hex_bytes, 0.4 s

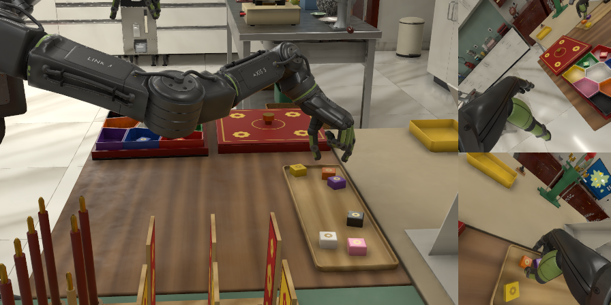R 209 440 1090, 0 100 -1, 98 0 -19, 25, tips 15 19 124, 15 74 126, 6 44 74, -10 41 66, -22 39 59. L -264 220 1589, 0 100 0, -100 0 4, 96, tips 15 12 123, 21 -106 124, 4 -106 125, -13 -107 122, -28 -104 102. Base. Camera 495, 0 37 93, 100 1 0

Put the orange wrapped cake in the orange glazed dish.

7F37F285C8017FD756BDD800800800800800800800800800800800800800800800800800800800800800000800800800800800800800800800800800800800800800800800800
